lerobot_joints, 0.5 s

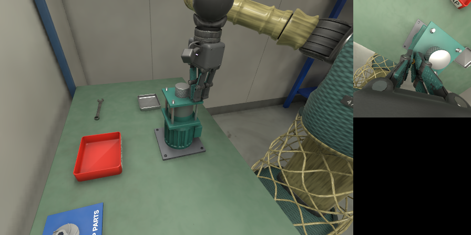R joints 109 56 82 122 -77 -92 -122, 610 -213 986, 0 -1 -100, 12 -99 1, 8. Torso joints 550. Camera 869 151 1234, -37 -70 -61, -90 43 5
{"j1.pos": 109.0, "j2.pos": 55.9, "j3.pos": 82.4, "j4.pos": 121.6, "j5.pos": -76.9, "j6.pos": -91.7, "j7.pos": -121.9, "grip.pos": 7, "t1.pos": 549.6}

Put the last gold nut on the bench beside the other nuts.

{"j1.pos": 108.6, "j2.pos": 55.8, "j3.pos": 84.4, "j4.pos": 121.2, "j5.pos": -76.1, "j6.pos": -93.2, "j7.pos": -148.3, "grip.pos": 0, "t1.pos": 548.5}
